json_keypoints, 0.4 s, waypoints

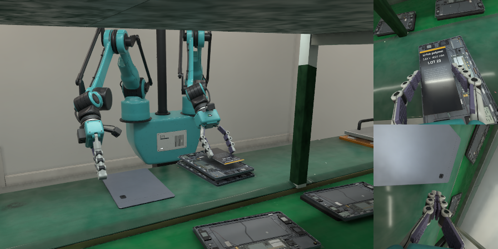R 746 -507 58, 71 0 -71, 71 0 71, 0. L 721 -82 57, 67 5 -75, 5 -100 -2, 81. Camera 1630 -669 403, -87 43 -22, 44 90 0
{"right": {"points": [661.7, -506.9, 143.0, 739.3, -506.8, 50.9, 753.5, -506.8, 65.0]}, "left": {"points": [641.5, -88.1, 146.6, 724.0, -132.7, 56.4, 718.6, -31.8, 58.1]}}

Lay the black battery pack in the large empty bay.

{"right": {"points": [661.3, -506.8, 143.2, 739.0, -506.7, 51.2, 753.2, -506.7, 65.4]}, "left": {"points": [640.7, -92.0, 136.6, 723.2, -131.8, 46.4, 717.5, -40.0, 47.6]}}
